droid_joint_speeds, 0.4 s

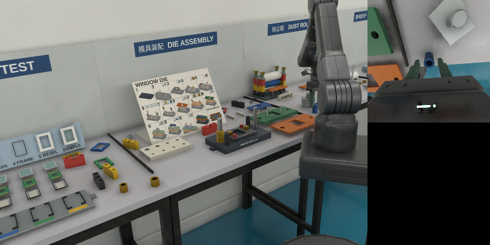R joints 75 50 83 0 47 -40, 134 -528 53, 0 0 -100, -58 -81 0, 47. Torso joints 463. Base. Camera 127 1200 600, 38 -86 -35, -92 -38 -7

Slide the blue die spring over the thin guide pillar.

[0.00, 0.03, 0.01, 0.00, -0.04, 0.00, 0.57, 0.000, 0.000, 0.000, 0.000]
